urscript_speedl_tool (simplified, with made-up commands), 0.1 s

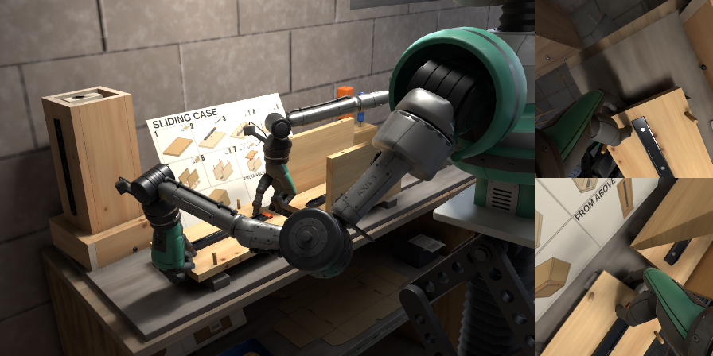R -32 564 1135, -49 75 -44, 56 66 50, 27, tips 15 32 123, 23 77 125, 6 72 125, -10 42 58, -22 41 53. L -177 564 931, 46 64 62, 37 -77 52, 19, tips 15 -35 124, 24 -69 125, 6 -68 125, -10 -43 56, -22 -41 51. Base. Camera 1454, -1 38 92, 100 3 0

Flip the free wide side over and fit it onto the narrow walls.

right: speedl(in_tool([-0.003, -0.010, -0.011, 0.05, -0.01, 0.01]), a=5)
right: rq_move(223)
right: set_thumb([0.000, 0.000, 0.000])
right: set_index([0.000, 0.000, 0.000])
right: set_middle([0.000, 0.000, 0.000])
right: set_ring([0.000, 0.000, 0.000])
right: set_little([0.000, 0.000, 0.000])
left: speedl(in_tool([-0.001, 0.015, -0.010, 0.00, 0.00, 0.00]), a=5)
left: rq_move(244)
left: set_thumb([0.000, 0.000, 0.000])
left: set_index([0.000, 0.000, 0.000])
left: set_middle([0.000, 0.000, 0.000])
left: set_ring([0.000, 0.000, 0.000])
left: set_little([0.000, 0.000, 0.000])
set_base([0.000, 0.000, 0.00])
